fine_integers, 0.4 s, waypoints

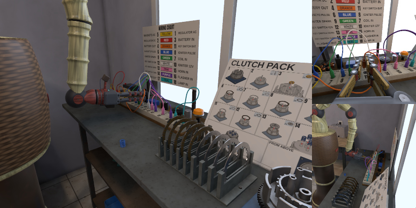R 583 6 94, 98 -17 -12, -17 -99 0, 11. Camera 104 -704 330, 59 74 -31, 77 -63 -3
58288,575,9439,22623,-1894,20062,1106

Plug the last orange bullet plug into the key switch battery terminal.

58548,280,9186,22670,-1985,19973,15
